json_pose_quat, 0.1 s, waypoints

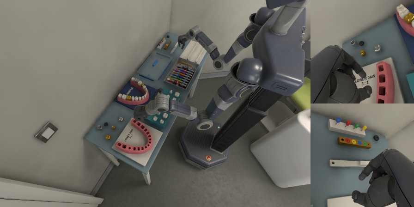R 544 -379 89, -1 0 -100, 84 -55 0, 12, tips 15 28 125, 16 66 125, 6 44 74, -10 40 66, -22 39 59. L 475 416 174, 0 0 -100, -97 -26 0, 8, tips 15 -31 124, 15 -63 125, 6 -44 75, -10 -40 66, -21 -39 60. Base. Camera 201 781 1025, 25 -48 -84, -89 -46 0
{"right": {"position": [0.544, -0.379, 0.089], "rotation": [0.001, 0.880, 0.475, -0.004], "gripper": 0.012, "thumb": [0.015, 0.028, 0.125], "index": [0.016, 0.066, 0.125], "middle": [0.006, 0.044, 0.074], "ring": [-0.010, 0.040, 0.066], "little": [-0.022, 0.039, 0.059]}, "left": {"position": [0.475, 0.416, 0.174], "rotation": [0.000, 0.793, -0.610, -0.001], "gripper": 0.008, "thumb": [0.015, -0.031, 0.124], "index": [0.015, -0.063, 0.125], "middle": [0.006, -0.044, 0.075], "ring": [-0.010, -0.040, 0.066], "little": [-0.021, -0.039, 0.060]}, "base": [0.000, 0.000, 0.000]}

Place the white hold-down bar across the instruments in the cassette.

{"right": {"position": [0.597, -0.437, 0.077], "rotation": [0.001, 0.774, 0.634, -0.001], "index": [0.015, 0.065, 0.125], "middle": [0.006, 0.044, 0.073], "ring": [-0.010, 0.040, 0.065], "little": [-0.021, 0.039, 0.059]}, "left": {"rotation": [0.000, 0.789, -0.614, 0.001], "thumb": [0.015, -0.030, 0.125], "index": [0.015, -0.064, 0.126]}, "base": [0.000, -0.001, 0.000]}
